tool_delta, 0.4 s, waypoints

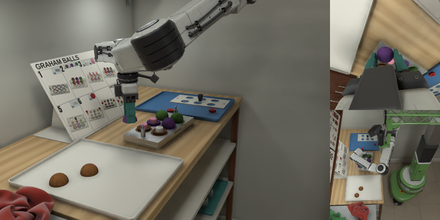R -123 364 1003, -1 100 0, -26 0 97, 48. Base. Camera 448, 0 32 95, 100 1 0

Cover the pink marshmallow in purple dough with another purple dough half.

R419550510500499499496 B500500500
